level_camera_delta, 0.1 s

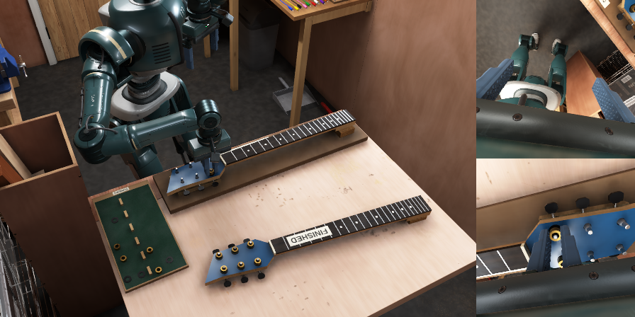R -77 1002 926, 0 100 0, -90 0 -44, 15. L -104 791 1193, 0 100 0, -55 0 -83, 110. Base. Camera 2036, 0 72 70, 100 0 0

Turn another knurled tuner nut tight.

R500500500500562500494 B500500500
